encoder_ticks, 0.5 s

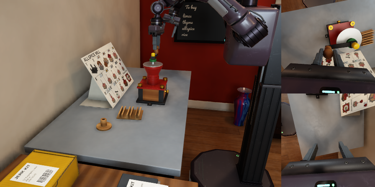R joints 144 66 -122 110 -81 24 -135, 478 -297 302, 24 20 -95, 97 -5 24, 64. L joints 133 0 -123 80 -69 48 149, 508 0 276, 0 5 -100, 27 96 4, 29. Torso joints 700. Base. Camera 320 1282 553, 20 -90 -40, -98 -21 -1
3687,2797,657,3296,1122,2325,514,64,3566,2046,644,2957,1258,2592,3741,29,700,0,0,2048

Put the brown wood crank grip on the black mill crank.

3687,2797,657,3296,1122,2326,514,64,3561,2049,647,2962,1260,2583,3746,0,700,0,0,2048
